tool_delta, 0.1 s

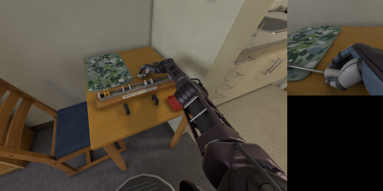R -20 441 594, -70 69 -18, -33 -9 94, 16, tips 12 23 105, 20 50 105, 5 53 105, -9 36 47, -18 35 43. Base. Head -15 47. Camera 1208, 0 73 68, 100 0 0

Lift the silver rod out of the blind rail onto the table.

R500500500500500500504t500497500i500503500m500503500r500500500l500499501 B500500500
